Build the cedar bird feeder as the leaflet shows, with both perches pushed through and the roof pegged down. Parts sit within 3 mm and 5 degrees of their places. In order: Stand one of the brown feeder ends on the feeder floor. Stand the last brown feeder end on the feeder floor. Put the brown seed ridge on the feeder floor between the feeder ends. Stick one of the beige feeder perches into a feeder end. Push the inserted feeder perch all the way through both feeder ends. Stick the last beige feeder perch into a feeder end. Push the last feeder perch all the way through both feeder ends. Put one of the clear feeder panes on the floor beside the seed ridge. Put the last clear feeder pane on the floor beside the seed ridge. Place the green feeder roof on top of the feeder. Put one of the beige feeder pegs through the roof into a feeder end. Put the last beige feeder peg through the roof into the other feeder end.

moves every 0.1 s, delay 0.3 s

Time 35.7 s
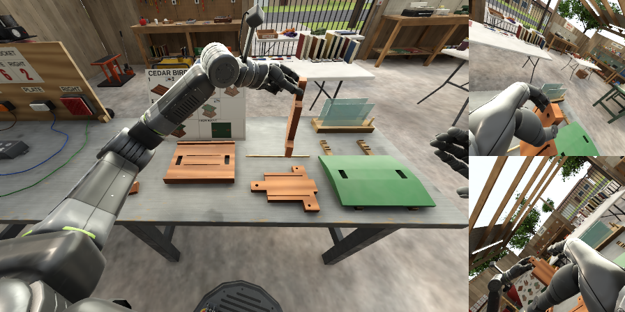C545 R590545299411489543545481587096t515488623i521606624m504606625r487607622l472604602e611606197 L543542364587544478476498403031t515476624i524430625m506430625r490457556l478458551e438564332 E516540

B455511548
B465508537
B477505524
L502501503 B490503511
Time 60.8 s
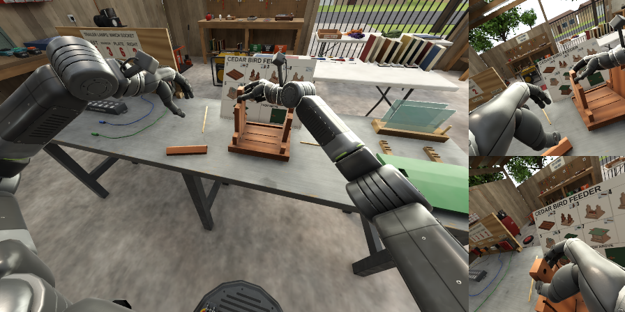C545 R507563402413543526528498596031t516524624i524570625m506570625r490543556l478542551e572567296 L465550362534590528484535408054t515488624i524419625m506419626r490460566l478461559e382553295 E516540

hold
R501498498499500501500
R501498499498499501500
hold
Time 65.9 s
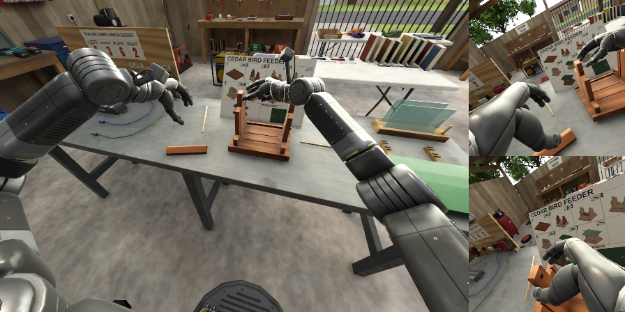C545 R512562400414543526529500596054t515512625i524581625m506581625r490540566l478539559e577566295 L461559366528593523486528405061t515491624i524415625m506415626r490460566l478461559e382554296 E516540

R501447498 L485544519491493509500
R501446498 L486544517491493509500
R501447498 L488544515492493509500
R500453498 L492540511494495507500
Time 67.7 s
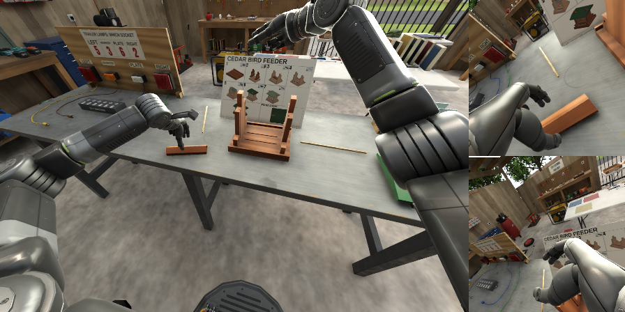C545 R516521399413543526528500596054t515512625i524581625m506581625r490540566l478539559e572540297 L448601381500600500503500400062t515491624i524415625m506415626r490460566l478461559e390563303 E516540

L501519499
L502516500
L501515499
L501513499
L500508498
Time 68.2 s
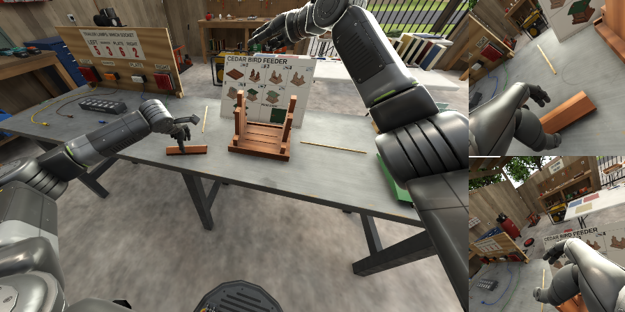C545 R516521399413543526528500596054t515512625i524581625m506581625r490540566l478539559e572540297 L448606381499600500503500400062t515491624i524415625m506415626r490460566l478461559e390565303 E516540

hold
hold
Lt500496500i500503500m500503500
Lt500490500i500509500m500509500
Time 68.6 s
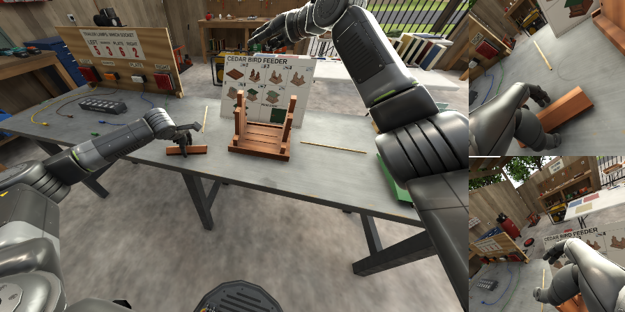C545 R516521399413543525528500596054t515512625i524581625m506581625r490540566l478539559e572540297 L448611381499600500503500400062t515491624i524415625m506415626r490460566l478461559e390567303 E516540

Lt500487500i500513500m500512500
Lt500488500i500512500m500512500
Lt500499500i499501500m500501499
Lt500495499i499500500m500501499r500500499l501500499
L501499499t501489498i499503499m500503498r500500497l501500497
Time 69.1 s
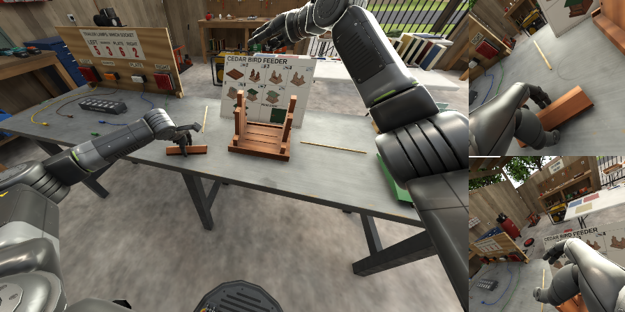C545 R516521399413543526528500596054t515512625i524581625m506581625r490540566l478539559e572540297 L448612381499600500503500400051t515486624i524420625m506420626r490460566l478461559e390567302 E516540

Lt501487498i499506499m500506499
Lt501487498i500508499m500508498r500500497
Li500508499r500500497l501500498
Lt500487497m500508498l501499498
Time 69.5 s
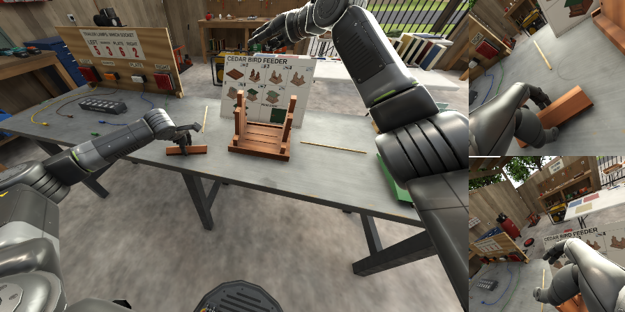C545 R516521399413543526528500596054t515512625i524581625m506581625r490540566l478539559e572540297 L448612381499600500503500400040t516480624i523425625m506425625r490460564l479461558e390567302 E516540

Lr500500497l500499498
Lr500500497l500500498
hold
Li499507499r500499497l500499498
L500497499
L500490499
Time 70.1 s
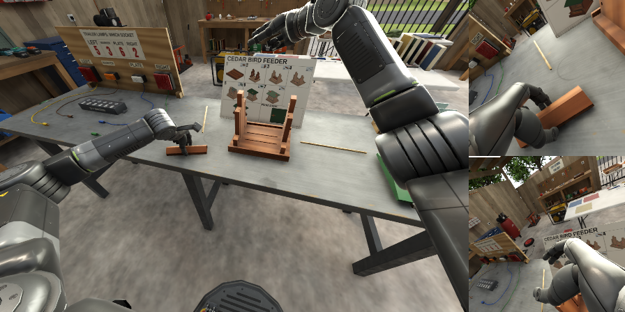C545 R516521399413543526528500596054t515512625i524581625m506581625r490540566l478539559e572540297 L448612381499600500503500400039t515480624i524426625m506426625r491460560l479460554e390567303 E516540

L501481499t501486498r499499499l500499499
L501475499
L501475499
L500476498r500498499
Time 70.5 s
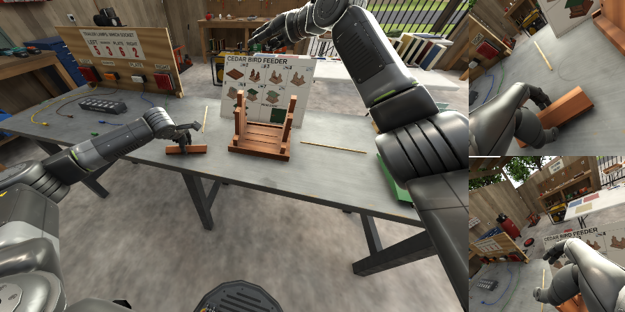C545 R516521399413543525528500596054t515512625i524581625m506581625r490540566l478539559e572540297 L448610381499600500503500400039t515480624i524426625m506426625r491459557l479459552e390567302 E516540

L501478499
L501485499
hold
hold
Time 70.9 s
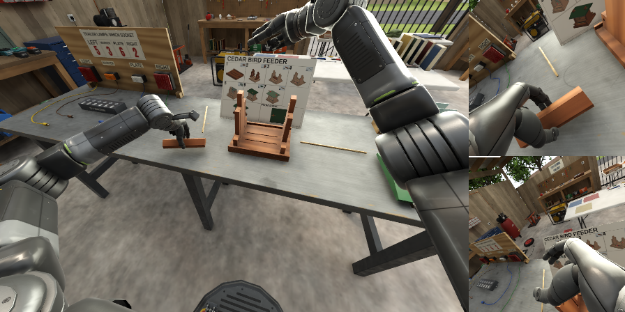C545 R516521399413543526528500596054t515512625i524581625m506581625r490540566l478539559e572540297 L448600381499600500503500400039t515480624i524426625m506426625r490458556l478458551e390564303 E516540

hold
L511497488500501500500
L522496477500503500500e500498501
L532495468500505500500e503498503
L536494465500505500500
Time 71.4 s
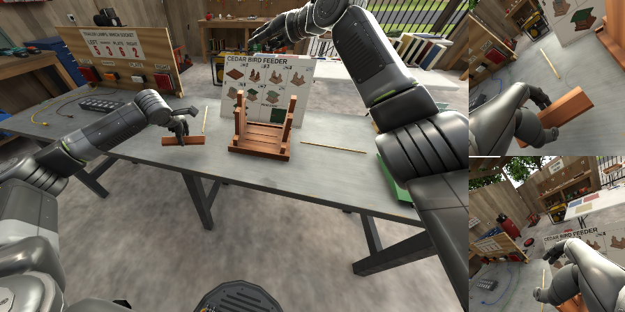C545 R516521399413543526528500596054t515512625i524581625m506581625r490540566l478539559e572540297 L448598381499600500503500400039t515480624i524426625m506426625r490457556l478458551e391563304 E516540

L540494464500505500500
L542495465500505500500
R501499498 L544495470499506500500
L547494474499506500500
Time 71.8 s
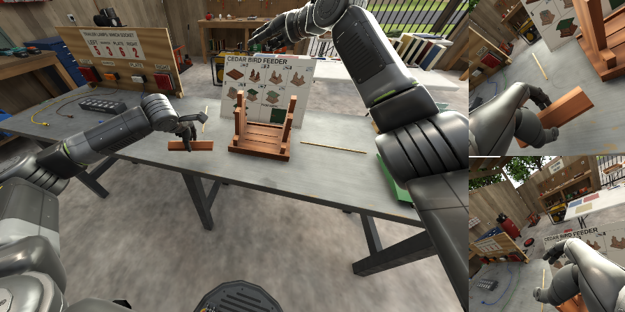C545 R516521399413543526528500596054t515512625i524581625m506581625r490540566l478539559e572540297 L459597370500600500498500400039t515480624i524426625m506426625r490457556l478458551e392563305 E516540

L549494481499506500500e535503524
L551494489500505500500t502486497m500507499e539501525
L550494499500505500500
L550494508499505500500
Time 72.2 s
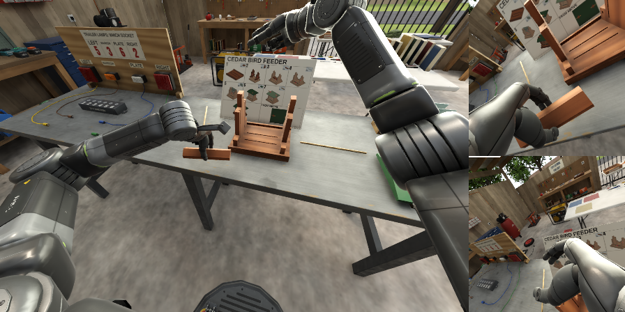C545 R516521399413543526528500596054t515512625i524581625m506581625r490540566l478539559e572540297 L477595358500600500490500400039t515480624i524426625m506426625r490457556l478458551e400566312 E516540

L548494516499505500500
L547494522500506500500
L545496525501506500500
L541498527501505499500
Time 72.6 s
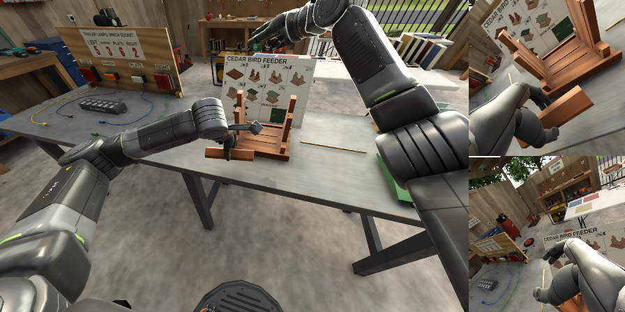C545 R516521399413543526528500596054t515512625i524581625m506581625r490540566l478539559e572540297 L497593357499600499483499401039t516480624i524426625m507426626r490457556l478458551e417566322 E516540

L533502527500504499500
L523503525e524496504
L512502516e513496502
L504500506
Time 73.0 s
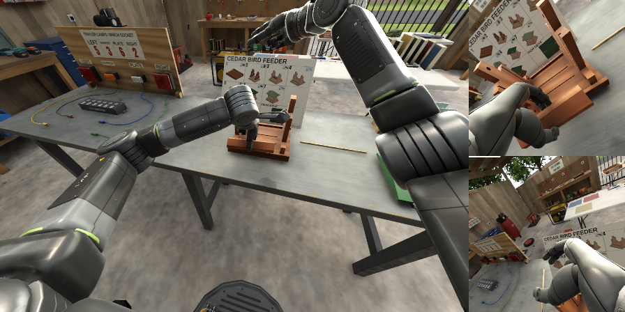C545 R516521399414543526528500596054t515512625i524581625m506581625r490540566l478539559e572540297 L513592365499600499476498403039t516480624i524426625m507426626r490457556l478458551e435565327 E516540

hold
hold
L499499499501500500500
hold
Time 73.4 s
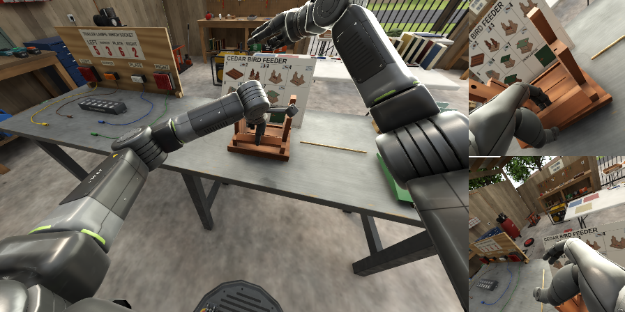C545 R515520399413543526528500596054t515512625i524581625m506581625r490540566l478539559e571540297 L522593374499600498473498404039t516480624i524426625m507426626r490457556l478458551e442563327 E516540

L501499502501501501500
L503500507503502502500
L505501513503502502500
L506503518
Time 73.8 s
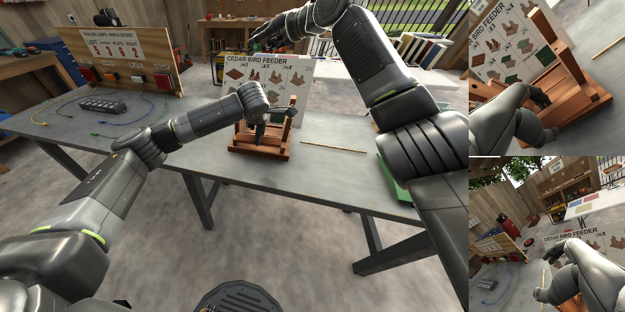C545 R516521399413543526528500596054t515512625i524581625m506581625r490540566l478539559e572540297 L521593374500600499473499404039t516480624i524426625m507426626r490457556l478458551e441564328 E516540

L507504520
L507504521
L507505520
L506506520
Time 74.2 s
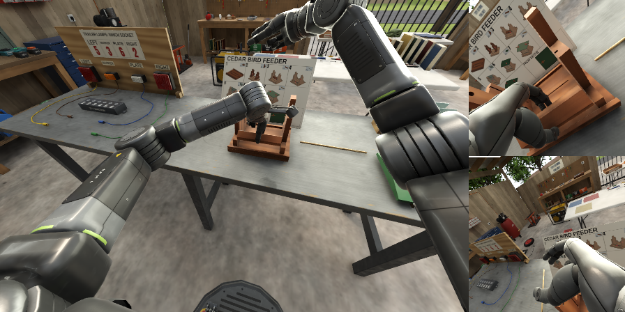C545 R516521399413543526528500596054t515512625i524581625m506581625r490540566l478539559e572540297 L523594379497600502471501404039t516480624i524426625m507426626r490457556l478458551e444563328 E516540

L505509518
L505512517
L504514514
L503514510
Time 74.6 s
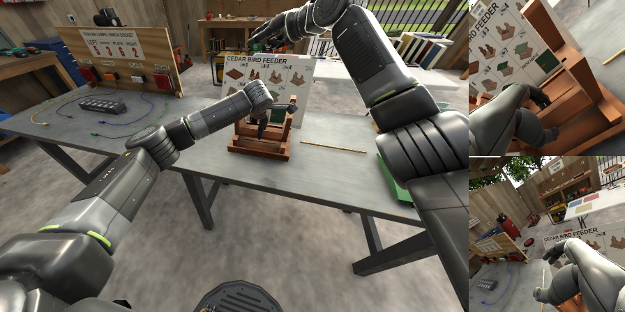C545 R515521399413543526528500596054t515512625i524581625m506581625r490540566l478539559e571540297 L526597388497600501471500404039t516480624i524426625m507426626r490457556l478458551e450563328 E516540

L502512506
L501510502
L501507500
hold
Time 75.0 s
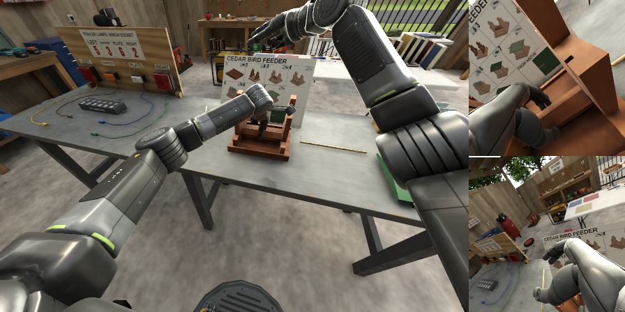C545 R516521399413543526528500596054t515512625i524581625m506581625r490540566l478539559e571540297 L527603395497600501471500404039t516480624i524426625m507426626r490457556l478458551e455564327 E516540

Lt500486497m499507498
hold
hold
Lt500493499i500504499m500503499
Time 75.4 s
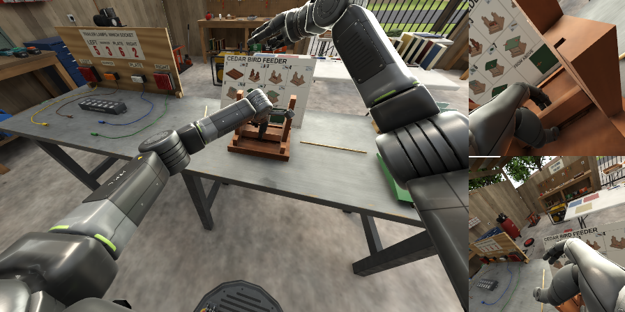C545 R515521399413543526528500596054t515512625i524581625m506581625r490540566l478539559e572540297 L528607396497600502471501404039t516480624i524426625m507426626r490457556l478458551e456566327 E516540

Lt501500500i501500500m501500500
Lt500501500i500499500m501499500
Lt500501500i500498500m500498500
Lt500501500i499497500m500497500
Lt500502500i500497500m500497500
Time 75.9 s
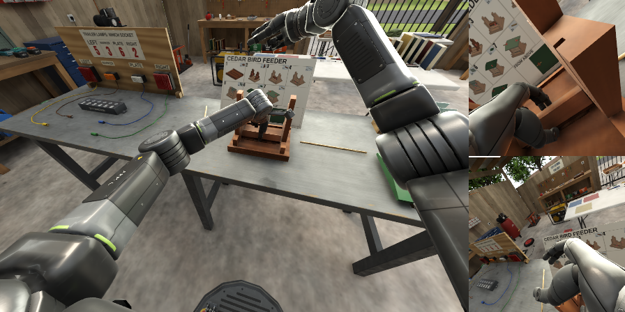C545 R516521399413543526528500596054t515512625i524581625m506581625r490540566l478539559e571540297 L528607396497600502471501404041t516482624i524425625m506425626r490457556l478458551e456566327 E516540

Lt500508500i500493500m500492500r500502504l500501501
Lt499507500m500494500r500501503l501503503
Lr500502507l501502505
Ll500501503
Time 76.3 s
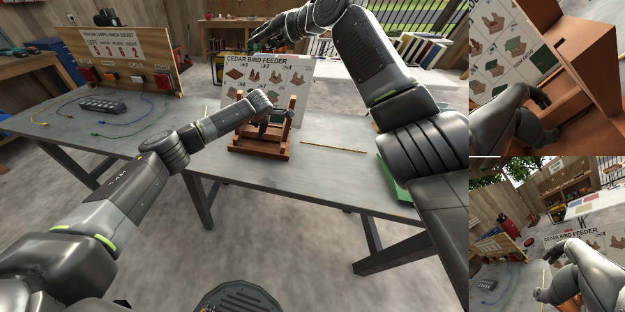C545 R516521399413543526528500596054t515512625i524581625m506581625r490540566l478539559e571540297 L528607396497600502471501404045t516483624i524423625m507423626r490457556l478458551e456566327 E516540

Lr500500504l500500502
Lr500500502l500500502
Lr500500502
hold
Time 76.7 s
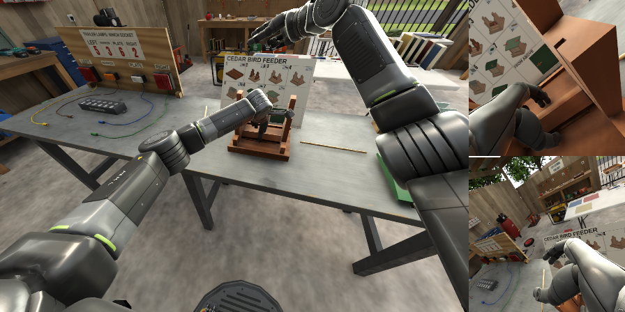C545 R516521399413543526528500596054t515512625i524581625m506581625r490540566l478539559e571540297 L528607396497600502471501404058t515490624i524417625m507417626r490459563l479461556e456566327 E516540

Lr500500502l500500502
Lr500501501
hold
L500494498
L500484498
L499472499e500484503
L500464499
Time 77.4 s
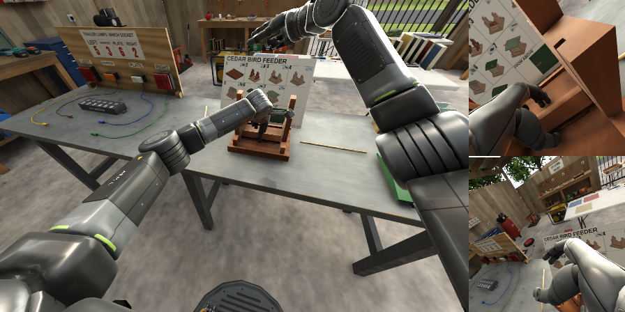C545 R516521399413543526528500596054t515512625i524581625m506581625r490540566l478539559e571540297 L528606396497600502471501404058t515490624i524417625m507417626r490460566l478461559e456566327 E516540

L499463496
L498467490
L495470482
L493467473
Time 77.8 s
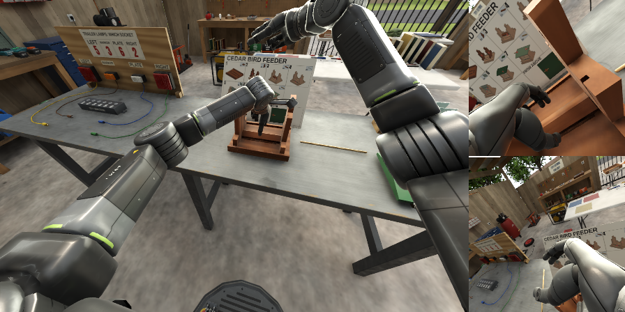C545 R515520399413543525528500596054t515512625i524581625m506581625r490540566l478539559e571540297 L528595395498600502471501404058t515490624i524417625m507417626r490460566l478461559e456561328 E516540

L491463467
L490460464
L491464466e488483501
L492469471
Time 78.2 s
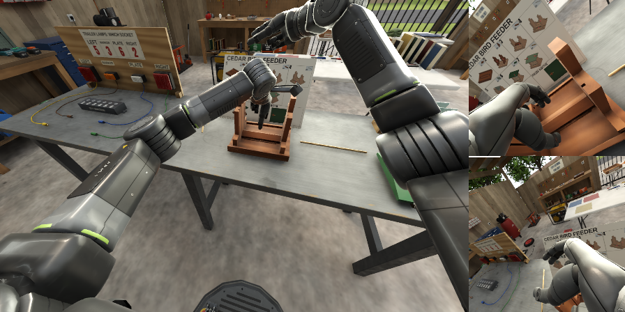C545 R515520399413543525528500596054t515512625i524581625m506581625r490540566l478539559e571540297 L526584389498600502471501404058t515490624i524417625m507417626r490460566l478461559e452556329 E516540

L495478480
L498489490
hold
hold
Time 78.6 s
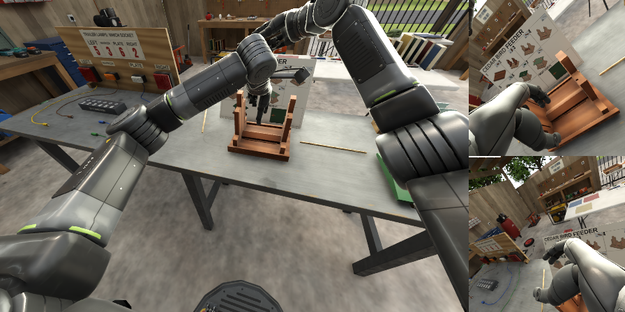C545 R516520399413543526528500596054t515512625i524581625m506581625r490540566l478539559e572540297 L522570376498600502471502404058t515490624i524417625m507417626r490460566l478461559e446550329 E516540

hold
hold
hold
R500498498
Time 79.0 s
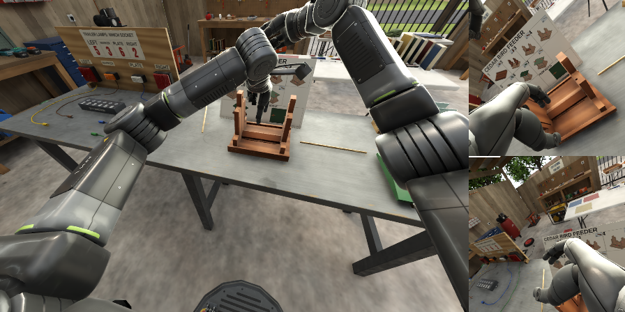C545 R516521399413543525528500596054t515512625i524581625m506581625r490540566l478539559e571540297 L521568374498600502471501404058t515490624i524417625m507417626r490460566l478461559e445549329 E516540

R500498498
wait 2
B503500500
B510500500
B520500500
B530500499
B539500499
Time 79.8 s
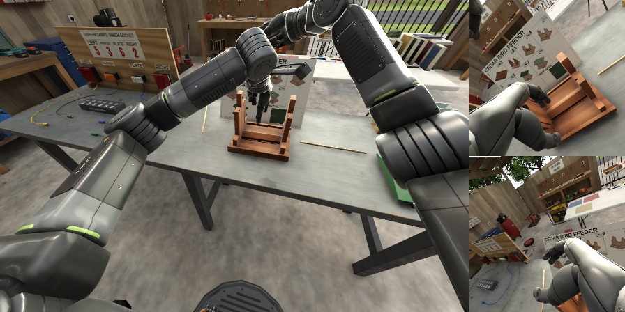C545 R515520399414543526528500596054t515512625i524581625m506581625r490540566l478539559e571540297 L522567374498600502471501404058t515490624i524417625m507417626r490460566l478461559e445549329 E516540

B547500499
B553500499
B556501499
B558501499
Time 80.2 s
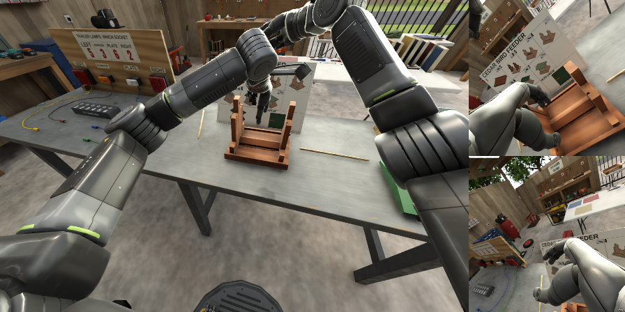C545 R516520399413543526528500596054t515512625i524581625m506581625r490540566l478539559e571540295 L522568375497600502471501404058t515490624i524417625m507417626r490460566l478461559e445550327 E516540

B557500499
B554500499
B549500500
B543500500
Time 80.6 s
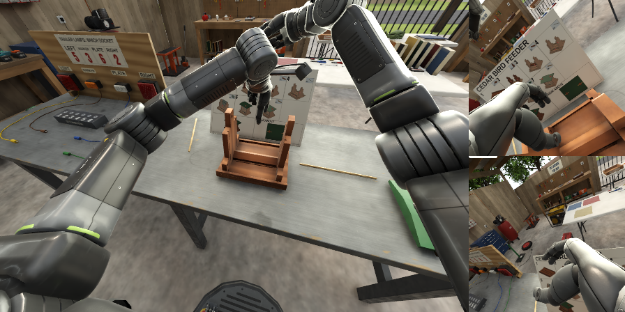C545 R515520399413543526528500596054t515512625i524581625m506581625r490540566l478539559e571540297 L522568374497600502471501404058t515490624i524417625m507417626r490460566l478461559e445549329 E516540

B535500500
B525501499
B514501499
hold
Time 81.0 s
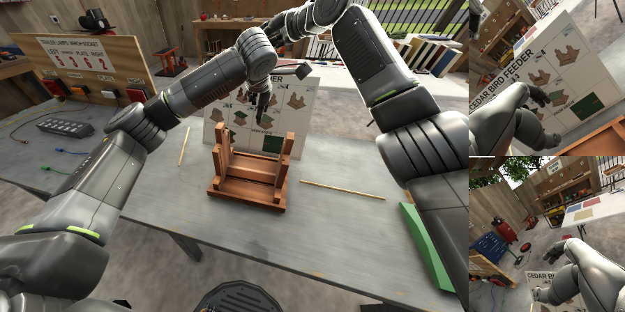C545 R515521398413543525528500596054t515512625i524581625m506581625r490540566l478539559e571540294 L521568373497600502471501404058t515490624i524417625m507417626r490460566l478461559e444549326 E516540

hold
hold
hold
hold
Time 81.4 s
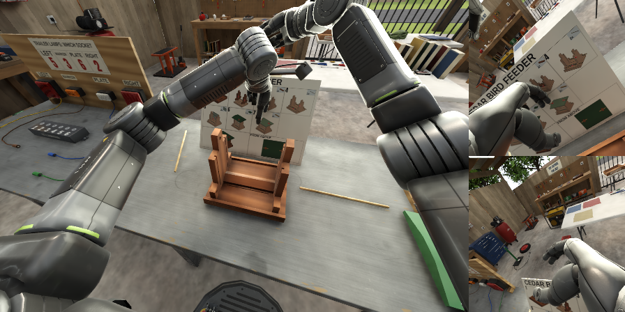C545 R515520398413543525528500596054t515512625i524581625m506581625r490540566l478539559e572540296 L521567373497600502471501404058t515490624i524417625m507417626r490460566l478461559e445549328 E516540

hold
hold
hold
hold
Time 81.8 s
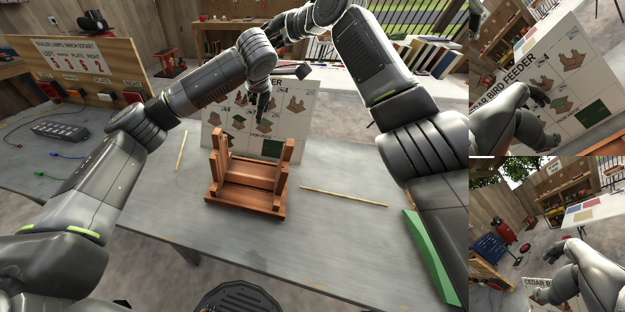C545 R516521399413543525528500596054t515512625i524581625m506581625r490540566l478539559e571540297 L521568374497600502471501404058t515490624i524417625m507417626r490460566l478461559e445549329 E516540

hold
hold
Lt500502501i499497501m499504499
Lt500508501i497490501m499520490
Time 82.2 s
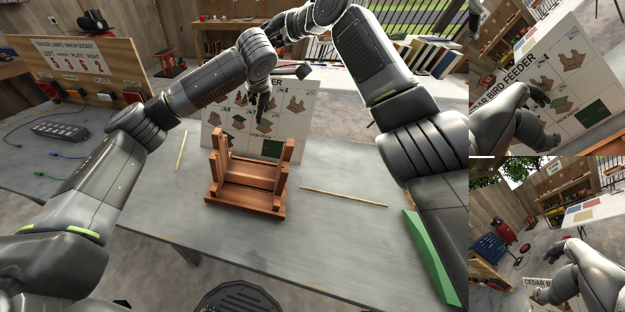C545 R515520399413543526528500596054t515512625i524581625m506581625r490540566l478539559e571540297 L522568374497600502471501404058t515490624i524417625m507417626r490460566l478461559e445549329 E516540

Lt500516500i494483500m499535471
Lt500519498i494482498m500534456
Lt500515498i494488497m501520463
hold
